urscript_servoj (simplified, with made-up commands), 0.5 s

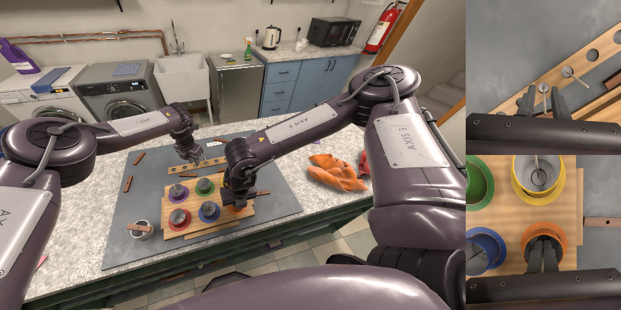R joints 106 30 -120 123 -64 -7 -1, 385 -105 48, 12 0 -99, 1 -100 0, 2. L joints 98 -1 -125 52 -58 25 -71, 632 26 44, 9 -8 -99, -64 -77 1, 24. Torso joints 749. Base. Camera 135 -22 599, 65 -18 -74, -26 -96 0
right: servoj([1.8585, 0.5283, -2.0947, 2.1533, -1.1223, -0.1162, -0.0172])
right: rq_move(250)
left: servoj([1.7026, -0.0089, -2.1884, 0.9009, -1.0108, 0.4433, -1.2344])
left: rq_move(199)
set_torso([0.749])
set_base([0.000, 0.000, 0.0000])

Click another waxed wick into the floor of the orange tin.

right: servoj([1.8046, 0.5141, -2.1237, 2.1130, -1.0878, -0.1636, -0.0470])
right: rq_move(254)
left: servoj([1.6736, -0.0226, -2.2010, 0.8677, -0.9943, 0.4431, -1.2408])
set_base([0.000, 0.000, 0.0002])
